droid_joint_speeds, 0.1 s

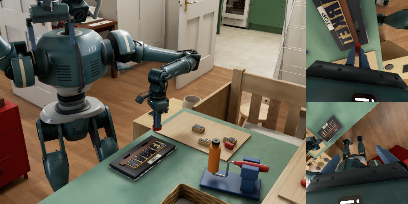R joints 158 29 -112 91 -32 105 -121, 318 -126 1328, 0 0 -100, 0 -100 0, 110. L joints 64 67 -69 132 80 -93 -35, 334 250 941, 2 0 -100, -99 13 -2, 13. Torso joints 408. Base. Camera 1369 -326 1627, -79 42 -44, 47 88 1

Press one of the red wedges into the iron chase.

[0.00, 0.00, 0.00, 0.01, 0.00, -0.01, 0.00, 0.00, 0.11, -1.04, -0.11, -0.42, -0.14, -0.27, 1.42, 1.00, 0.003, 0.000, 0.000, 0.00]
